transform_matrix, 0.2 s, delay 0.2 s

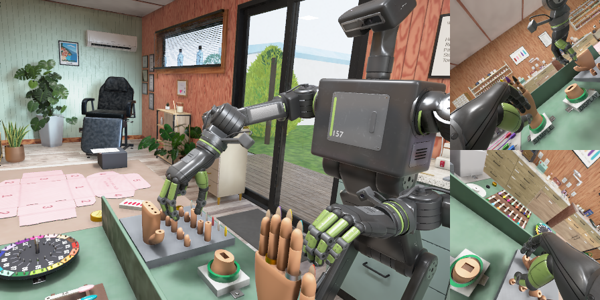R 571 -77 946, 0 0 -100, 100 -4 0, 41, tips 15 18 124, 24 73 125, 6 75 125, -10 40 66, -21 39 59. L 451 176 940, 63 -19 -75, -72 21 -66, 8, tips 15 -36 124, 21 -58 125, 4 -58 125, -12 -58 122, -28 -60 109. Camera 858 461 1218, -57 -80 -21, -82 57 6
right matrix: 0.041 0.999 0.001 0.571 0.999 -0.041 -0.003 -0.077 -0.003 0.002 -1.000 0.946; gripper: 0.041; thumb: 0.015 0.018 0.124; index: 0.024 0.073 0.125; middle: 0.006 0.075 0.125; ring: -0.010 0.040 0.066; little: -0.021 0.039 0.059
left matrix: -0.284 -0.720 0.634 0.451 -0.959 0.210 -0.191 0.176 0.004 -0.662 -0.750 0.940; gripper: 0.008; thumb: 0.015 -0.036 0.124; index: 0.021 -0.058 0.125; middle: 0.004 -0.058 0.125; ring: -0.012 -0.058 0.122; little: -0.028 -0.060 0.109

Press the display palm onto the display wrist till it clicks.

right matrix: 0.040 0.999 0.009 0.607 0.999 -0.040 -0.006 -0.158 -0.006 0.009 -1.000 0.959; gripper: 0.039; thumb: 0.015 0.020 0.124; index: 0.024 0.074 0.125; middle: 0.006 0.074 0.125; little: -0.021 0.039 0.060
left matrix: -0.284 -0.720 0.634 0.451 -0.959 0.211 -0.190 0.177 0.003 -0.661 -0.750 0.940; thumb: 0.015 -0.035 0.124; index: 0.021 -0.059 0.125; middle: 0.004 -0.058 0.126
